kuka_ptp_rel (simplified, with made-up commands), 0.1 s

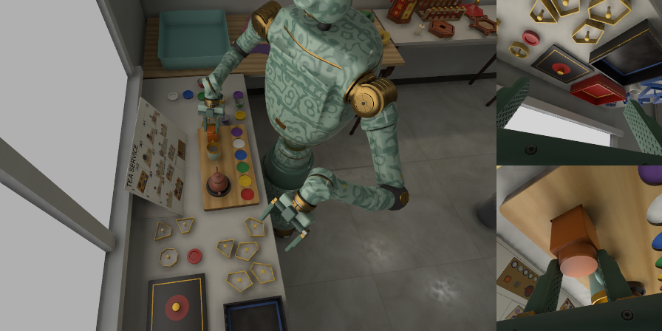R joints -10 40 -13 125 65 -88 12, 330 -241 94, 29 29 -91, -70 71 0, 41. L joints 14 49 -9 129 66 -101 65, 465 332 270, 64 0 -77, -1 100 0, 110. Torso joints 414. Base. Camera 728 472 1095, -35 -39 -85, -79 62 4

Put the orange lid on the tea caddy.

R: PTP_REL {A1 -0.03, A2 0.23, A3 0.11, A4 0.39, A5 0.27, A6 -0.27, A7 0.35}
R: GRIP(30.8)
